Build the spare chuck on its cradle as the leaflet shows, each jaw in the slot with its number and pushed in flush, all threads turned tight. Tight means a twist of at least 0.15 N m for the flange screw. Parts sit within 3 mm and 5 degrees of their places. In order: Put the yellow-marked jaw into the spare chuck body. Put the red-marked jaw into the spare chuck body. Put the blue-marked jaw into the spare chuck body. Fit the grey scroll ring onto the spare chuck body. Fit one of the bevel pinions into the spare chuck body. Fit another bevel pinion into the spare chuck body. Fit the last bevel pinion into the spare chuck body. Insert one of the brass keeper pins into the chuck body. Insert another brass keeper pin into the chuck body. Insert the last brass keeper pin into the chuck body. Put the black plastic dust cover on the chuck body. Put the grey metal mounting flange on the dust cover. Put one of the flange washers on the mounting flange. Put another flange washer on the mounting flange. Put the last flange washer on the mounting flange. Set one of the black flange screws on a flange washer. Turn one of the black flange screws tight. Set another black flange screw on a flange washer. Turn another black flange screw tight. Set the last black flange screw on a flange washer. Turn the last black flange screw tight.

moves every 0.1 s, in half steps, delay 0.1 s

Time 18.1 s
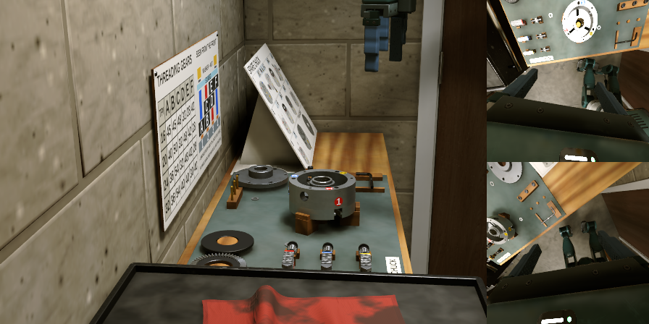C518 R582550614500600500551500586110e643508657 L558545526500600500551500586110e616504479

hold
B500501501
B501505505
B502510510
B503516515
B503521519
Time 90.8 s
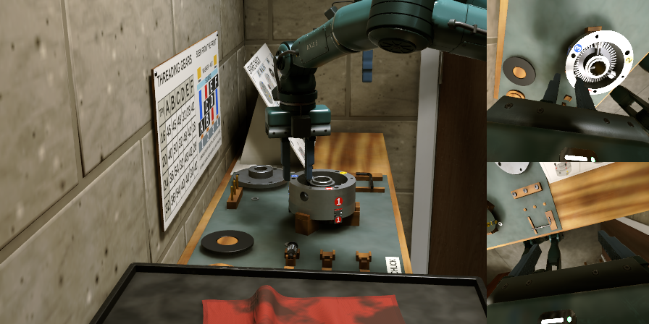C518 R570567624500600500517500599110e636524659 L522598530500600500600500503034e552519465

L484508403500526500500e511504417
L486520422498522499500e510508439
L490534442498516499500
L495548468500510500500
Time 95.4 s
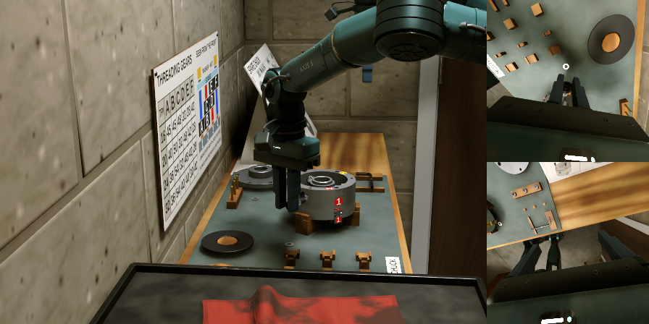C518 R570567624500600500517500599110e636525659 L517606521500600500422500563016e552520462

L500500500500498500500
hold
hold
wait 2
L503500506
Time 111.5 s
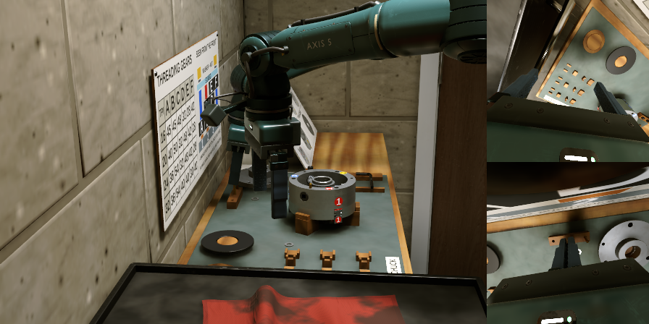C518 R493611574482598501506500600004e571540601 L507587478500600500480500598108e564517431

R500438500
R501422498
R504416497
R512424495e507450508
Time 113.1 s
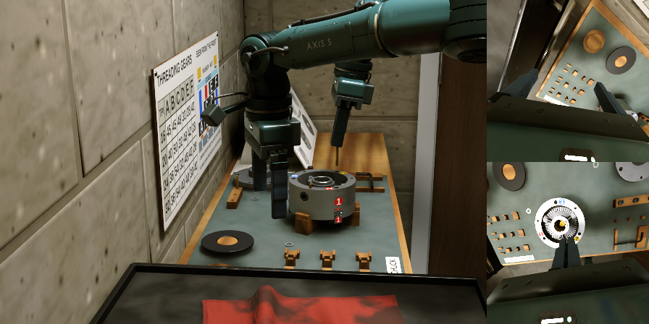C518 R546586545482598501506500600004e581511613 L507587478500600500480500598108e564517431

R520520488
R506508497
hold
hold
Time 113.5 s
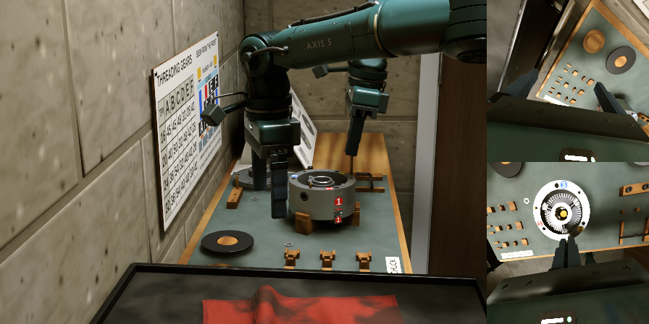C518 R549589543483599501506500600004e580511612 L507587478500600500480500598108e564517431

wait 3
R498504499
R498508499
R500510500
R500510500
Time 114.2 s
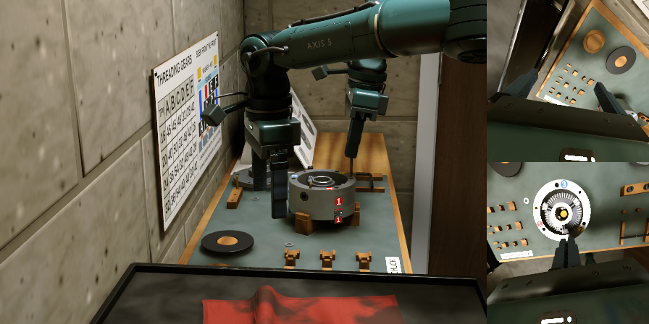C518 R549590543483599501506500600004e580512611 L507587478500600500480500598108e564517431

R501508498
R500506500
R500504500
hold
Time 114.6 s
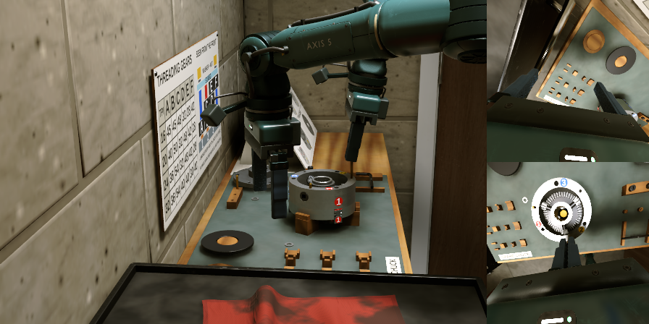C518 R549592543483599501506500600004e579513611 L507587478500600500480500598108e564517431

hold
R500508500
R500518500
R500528500
R500532500
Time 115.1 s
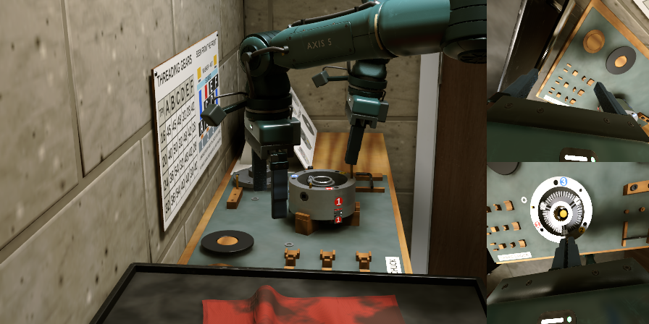C518 R549595543483599501506500600004e578515611 L507587478500600500480500598108e564517431

R500526500
R498518499
hold
R498502499500500500510
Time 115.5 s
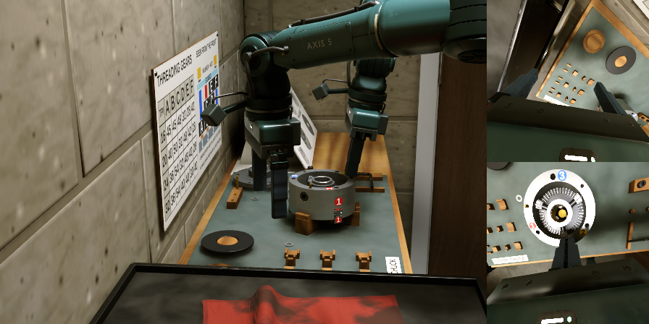C518 R549599543483599501506500600004e577517610 L507587478500600500480500598108e564517431

hold
hold
hold
hold
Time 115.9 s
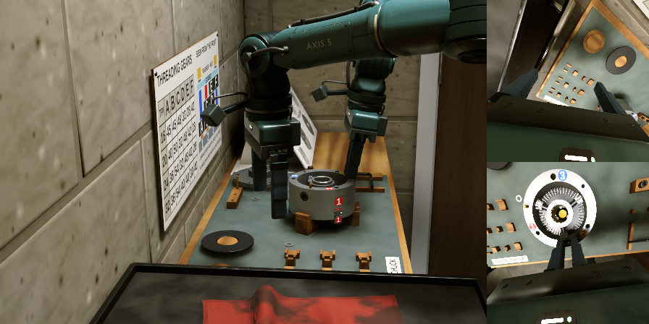C518 R549600543483599501506500600014e577517610 L507587478500600500480500598108e564517431

hold
hold
hold
hold
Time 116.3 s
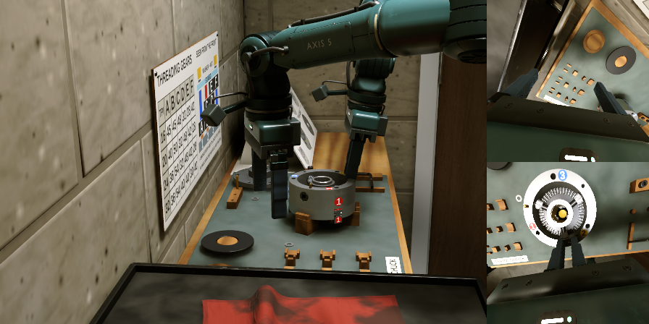C518 R549600543483599501506500600014e577517610 L507587478500600500480500598108e564517431

R494482506500500500503e505488503
R481466515e510482510
R449474539e512496525
R419492561e509514530
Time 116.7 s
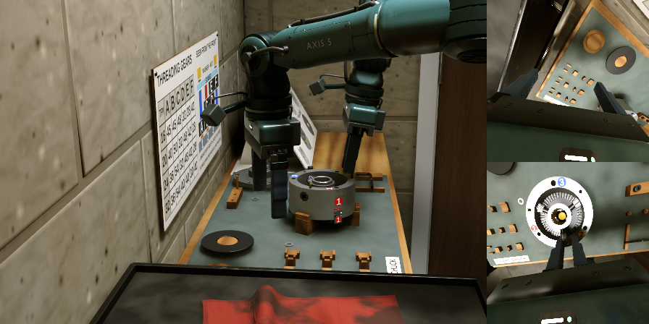C518 R546595545483599501506500600017e579515613 L507587478500600500480500598108e564517431

R404500573e505522528
R404502573e501524519
R404500573e497524510
R404500573e493526501
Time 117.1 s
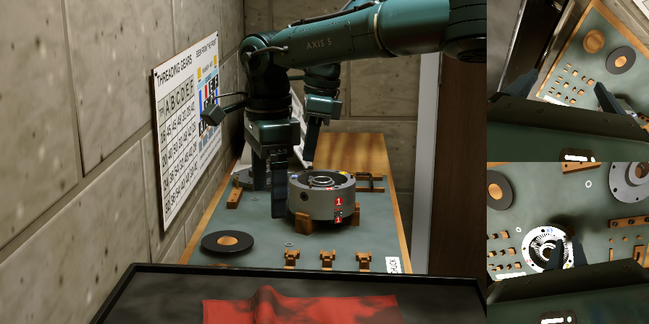C518 R525595561483599501506500600017e579521617 L507587478500600500480500598108e564517431

R405500571e489528492
R405502569e486534483
R416508563e480536473
R428518552e478536465
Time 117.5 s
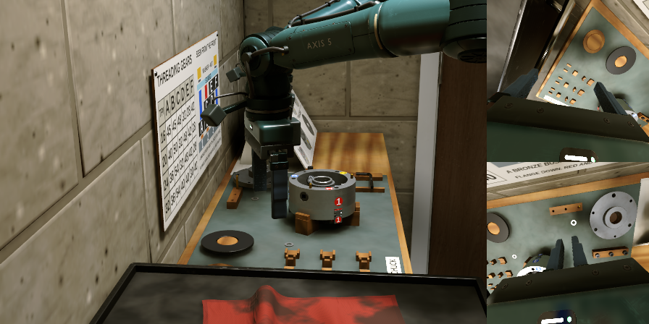C518 R504595576483599501506500600017e576528614 L507587478500600500480500598108e564517431

R449534536
R469546520
R486544508
R496532500
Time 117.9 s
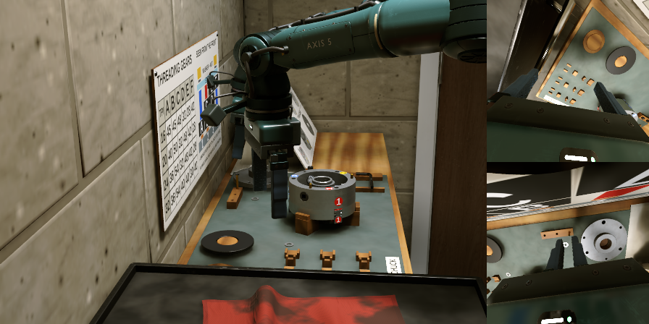C518 R494603583483599501506500600017e573536609 L507587478500600500480500598108e564517431

R499516497
hold
hold
hold
hold
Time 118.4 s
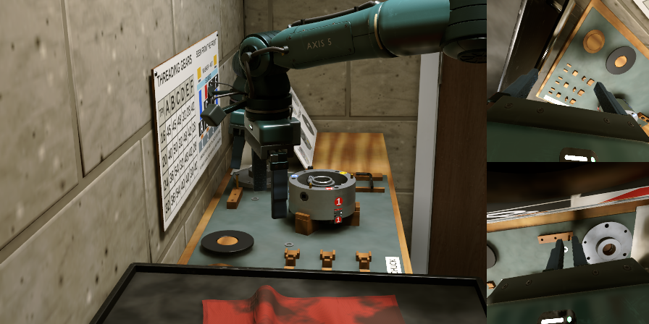C518 R494606583483598501506500600017e573537608 L507587478500600500480500598108e564517431

R500506500
R500514500
R500524500
R500528500
R500524500
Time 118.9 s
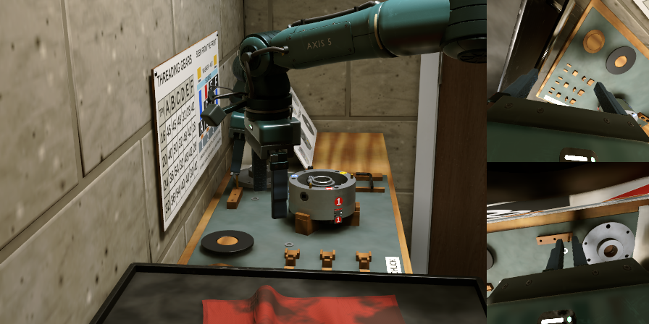C518 R494610583483598501506500600017e573539608 L507587478500600500480500598108e564517431

R500514500
R500506500
hold
hold
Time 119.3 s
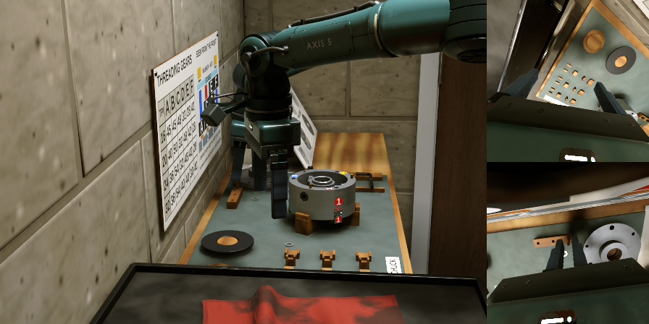C518 R494613583483598501506500600017e573541607 L507587478500600500480500598108e564517431

R499500502500500500483
hold
hold
hold
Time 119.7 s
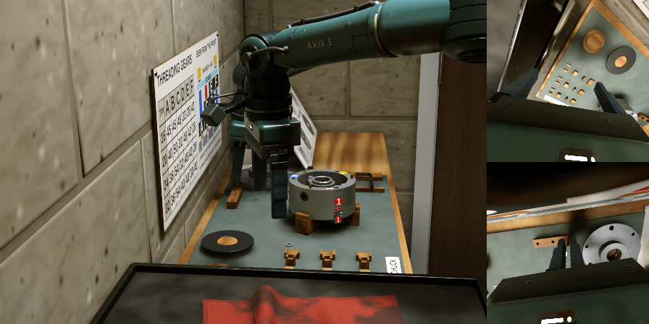C518 R494613583483598501506500600005e573541607 L507587478500600500480500598108e564517431

hold
hold
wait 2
R501480498
R501456498
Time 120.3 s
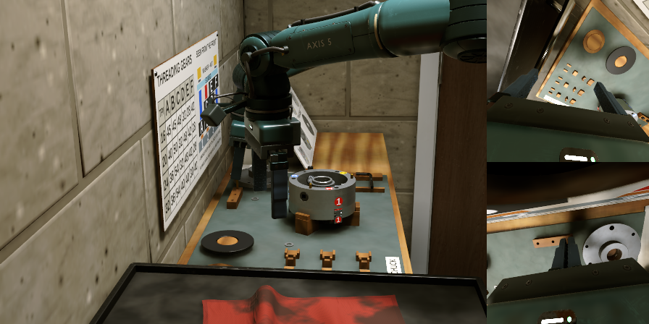C518 R494611583483598501506500600004e573540608 L507587478500600500480500598108e564517431

R500430500e505458507
R501416498e505448503
R506416494
R517424486
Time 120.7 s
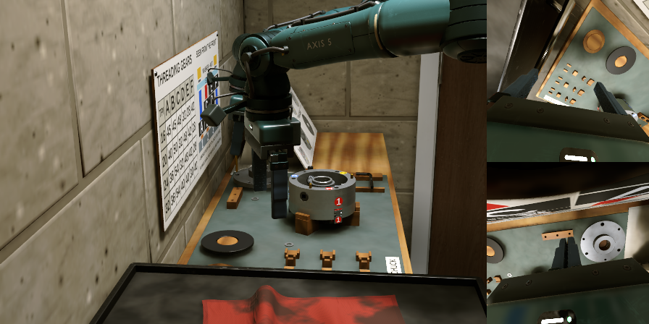C518 R495595582482598501506500600004e574530609 L507587478500600500480500598108e564517431

R536442472
R557462454
R576482436
R587494424e520460518
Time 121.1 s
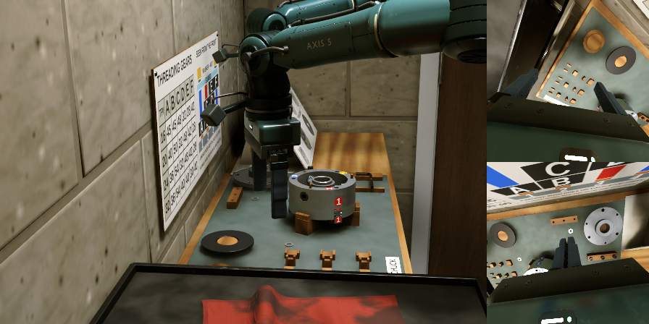C518 R506585573482598501506500600004e578522615 L507587478500600500480500598108e564517431

R594500419
R592504423
R571516441
R544524460
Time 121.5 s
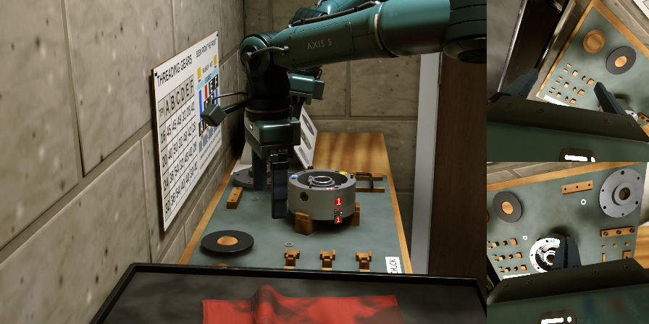C518 R525586558482598501506500600004e580516616 L507587478500600500480500598108e564517431

R522520480
hold
hold
hold
hold
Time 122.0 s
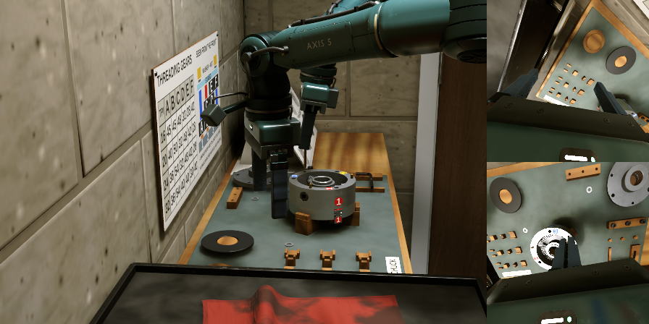C518 R528589555483599501506500600004e580516615 L507587478500600500480500598108e564517431

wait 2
R500504500
R498508499
R498510499
R500512500
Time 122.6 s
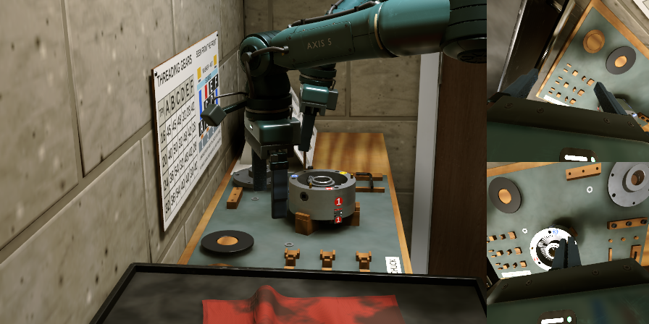C518 R528590555483599501506500600004e579517615 L507587478500600500480500598108e564517431

R500510500
R500508500
hold
hold
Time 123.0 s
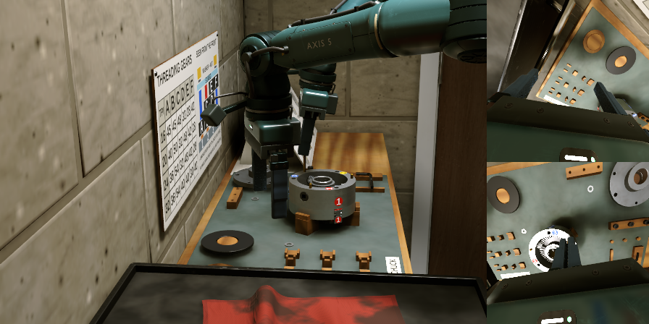C518 R528592555483599501506500600004e579518615 L507587478500600500480500598108e564517431

hold
R500508500
R500518500e497502496
R500528500
R500532500
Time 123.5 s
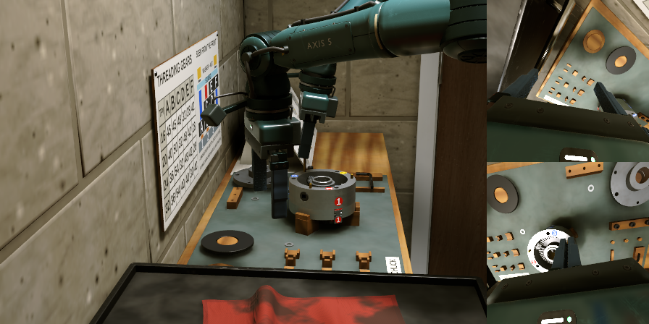C518 R528595555483598501506500600004e578519614 L507587478500600500480500598108e564517431

R500526500
R500516500
R500508500
R500502500500500500511
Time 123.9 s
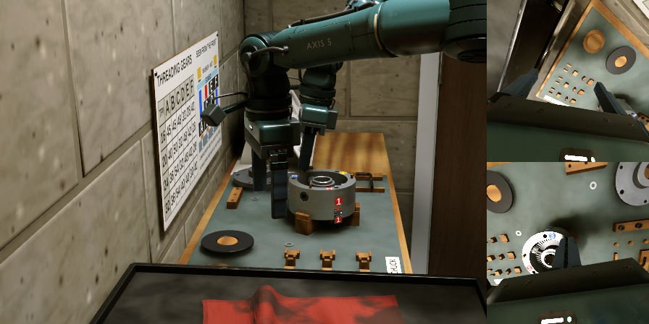C518 R528600555483599501506500600004e578521614 L507587478500600500480500598108e564517431

R500500500
hold
hold
hold
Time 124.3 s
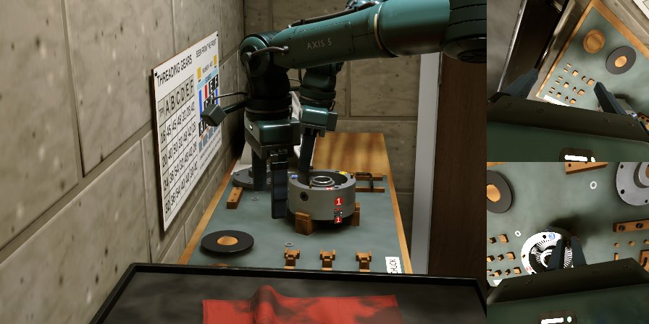C518 R528600555483598501506500600015e578521614 L507587478500600500480500598108e564517431

hold
hold
hold
hold
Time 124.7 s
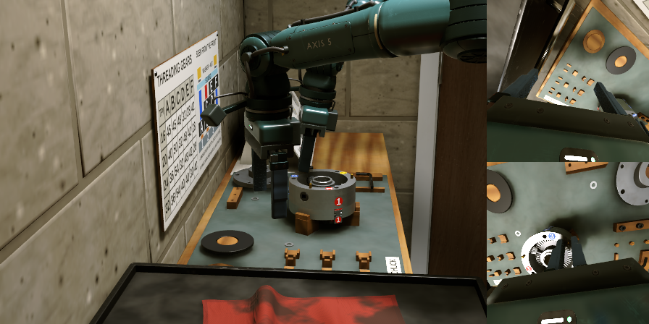C518 R528600555483599501506500600015e578521614 L507587478500600500480500598108e564517431

hold
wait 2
R499496502500500500540 L498502504500504500500
R498480504500500500540 L491514520500518500500
R495468513500502500540 L482528542500534500500
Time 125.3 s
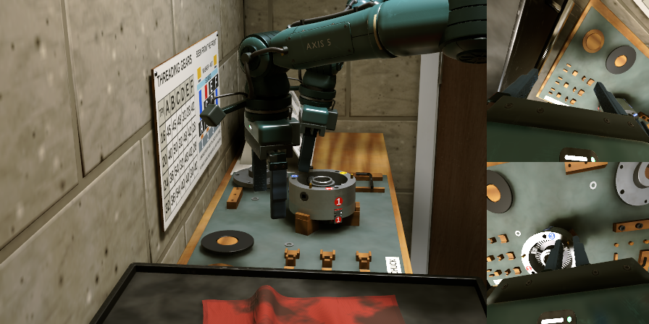C518 R528598555483599501506500600030e578521614 L506588480500600500486500599108e563518433

R482476550500504496540 L471544571500554500500
R467492587499508490534e516506534 L462556591500572500500
R460502603497510489500e515514535 L460562599500578500500
R459502605499510490500e510518528 L460562599499578502500
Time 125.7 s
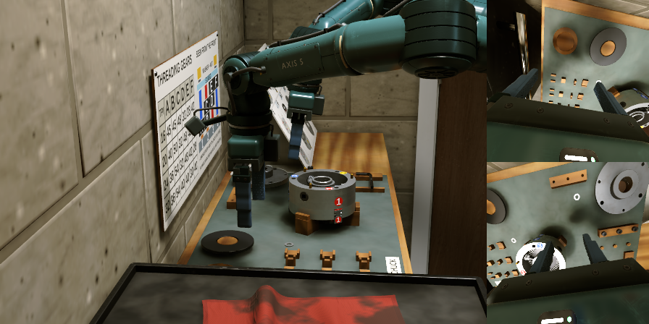C518 R521595571488599501511500599066e581521621 L499600498501600500535500594108e553526450

R461500602499510490500e508520523 L460560594501576503500
R462500600499512490500e502520513 L461556588502572501500
R462504595499510490500e498520504 L471542566500554500500
R465512586500508491500 L482526542499534502500
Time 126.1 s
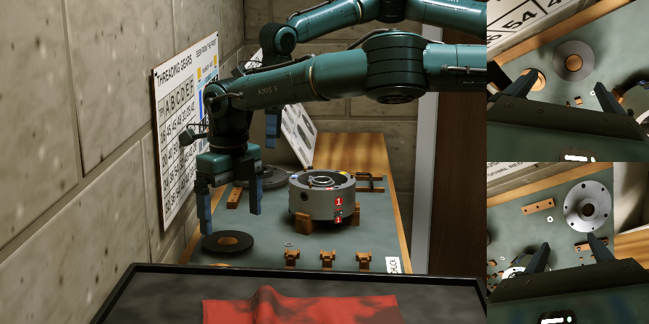C518 R512595593496600500519501598073e582526624 L491612516501600500576499565108e549539473

R475524564501506494500 L490512519501516503500
R483538543500506496500
R490550527
R494554511
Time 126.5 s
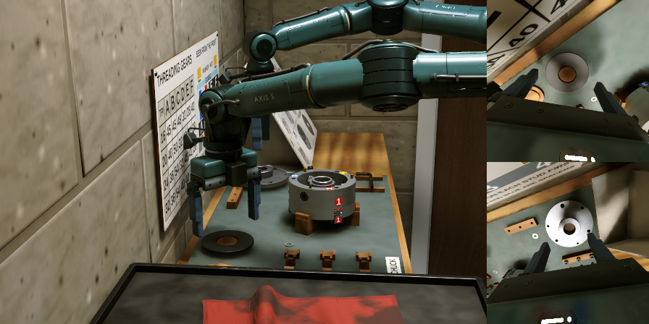C518 R508603604500600500523500597073e580533622 L490613519500600500581500559108e550541476

R497542501
R500526500
R500512500
hold
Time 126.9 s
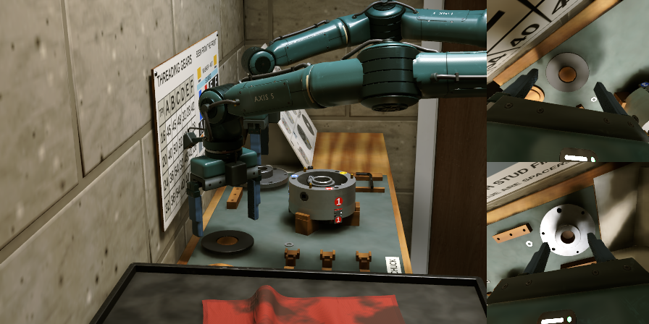C518 R508610604500600500523500597073e579537622 L490613519500600500580500560108e549541476

hold
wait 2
L500506500500500500495
L501516498
L501528498
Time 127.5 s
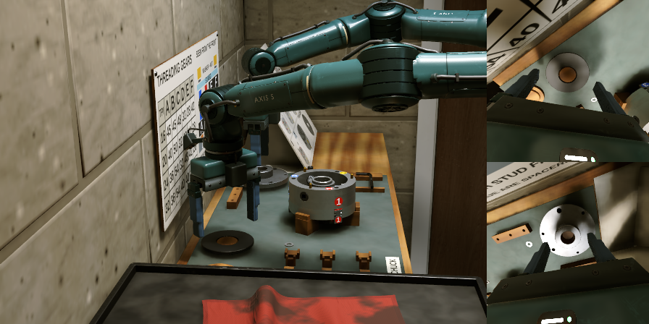C518 R508610604500600500523500597073e579537622 L490615519500600500580500560103e550541476

L501534498
L501526498
L501516498
L498508499
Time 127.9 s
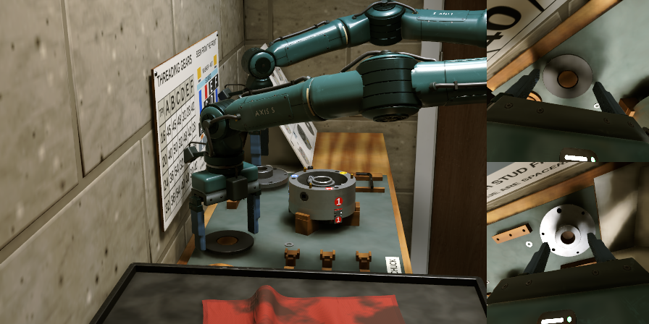C518 R508610604500600500523500597073e579537622 L490620518500600500580500560103e550545477

hold
L500500500
hold
L500498500500502500460
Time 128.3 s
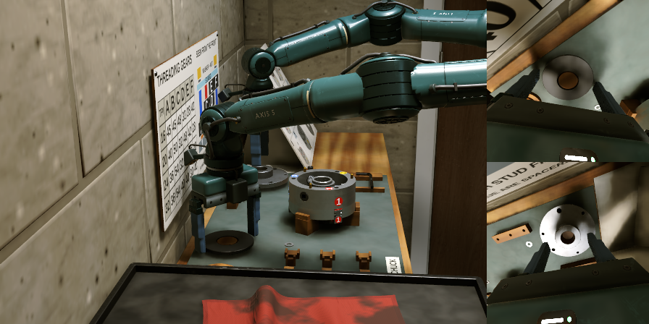C518 R508610604500600500523500597073e579537622 L490621518500600500580500560103e550545477

L500500500500502500460
L500500500500500500460
L500500500500500500490
L500500500500500500490
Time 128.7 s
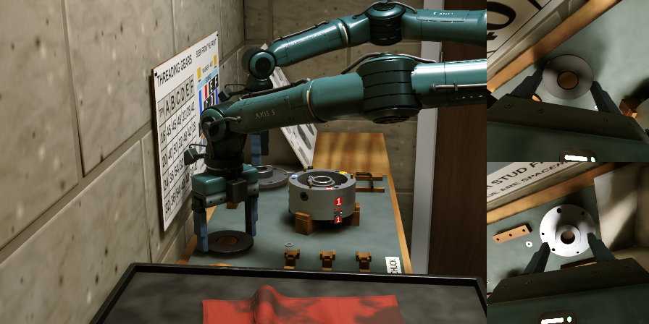C518 R508610604500600500523500597073e579537622 L490621518500600500581500559092e550545477

L500500500500500500490
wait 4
L500484500
L500464500
Re500502500 L500438500e499458490
L502424501
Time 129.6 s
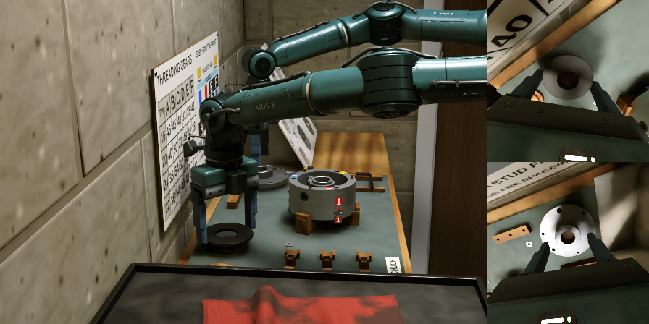C518 R508610604500600500523500597073e579537622 L490613518500600500581500559092e549540475

L506420501
L514426508
L532442517498502499500
L550458529
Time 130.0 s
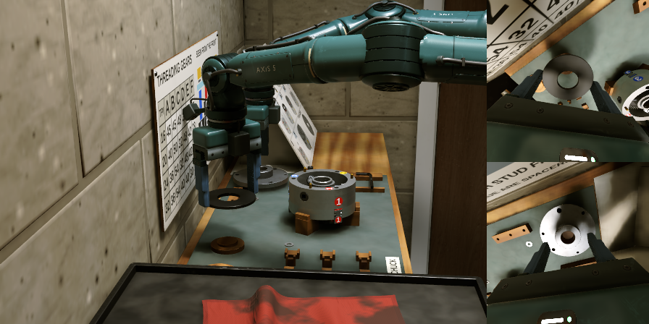C518 R508610604500600500523500597073e579537622 L494598520500600500581500558092e550531472

L573476542500504500500e506458481
L589492550500506500500
L596500554500506500500
L598502558501506498500
